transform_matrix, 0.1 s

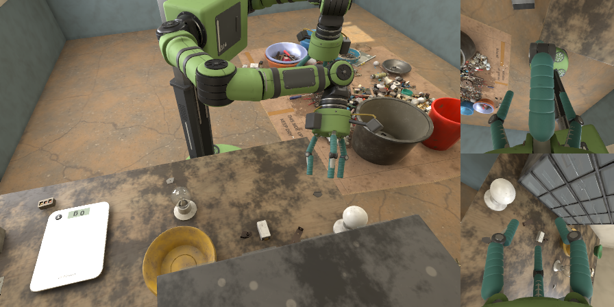R 616 -346 176, 30 -70 -65, 25 -60 76, 68. L 475 -51 209, 0 0 -100, 0 -100 0, 102. Camera 643 -770 669, -39 55 -74, 84 54 -4
right matrix: 0.920 0.247 0.304 0.616 0.391 -0.603 -0.695 -0.346 0.012 0.759 -0.651 0.176; gripper: 0.068
left matrix: 1.000 0.002 -0.001 0.475 0.002 -1.000 -0.001 -0.051 -0.001 0.001 -1.000 0.209; gripper: 0.102

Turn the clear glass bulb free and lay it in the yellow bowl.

right matrix: 0.983 0.123 0.138 0.534 0.185 -0.676 -0.713 -0.375 0.006 0.726 -0.688 0.192
left matrix: 1.000 0.002 0.000 0.475 0.002 -1.000 0.000 -0.051 0.000 0.000 -1.000 0.209
